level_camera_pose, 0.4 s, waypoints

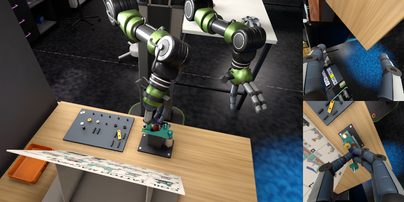R 22 513 410, 4 100 4, 67 -6 74, 1, tips 0 -11 144, 12 8 146, -12 7 146. L 343 525 480, 20 72 -66, -21 69 69, 126, tips 0 75 145, 12 -74 147, -12 -74 147. Base. Camera 1533, 1 72 69, 100 -1 0
R506628353504600504567494574001t500500500i500500500m500500500 L586631370520572434479569569126t500500500i500500500m500500500 B500500500

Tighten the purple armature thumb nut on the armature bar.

R505628353505600501595495531002t500499500i500501500m500502500
